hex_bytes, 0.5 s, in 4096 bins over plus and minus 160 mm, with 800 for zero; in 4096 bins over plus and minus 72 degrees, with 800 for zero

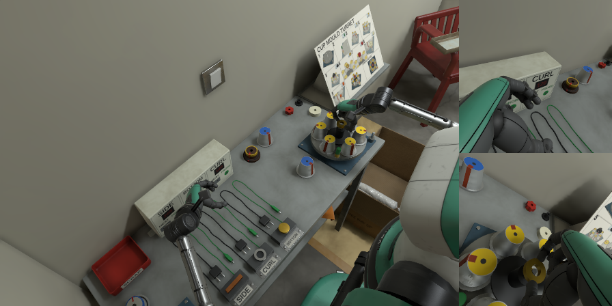R 338 888 812, 0 100 0, -51 0 86, 18, tips 17 24 107, 17 69 107, 6 45 63, -10 43 56, -22 42 51. L -119 837 502, 61 71 35, 50 0 -87, 54, tips 15 -12 125, 24 -81 126, 7 -81 125, -10 -40 66, -22 -39 59. Base. Camera 1000, -8 78 62, 100 10 0

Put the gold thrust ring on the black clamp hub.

7FD806897800800800F8D8008008008008008008008008008008008008008008008008008008008008006F2800800800800800800800800800800800800800800800800800800
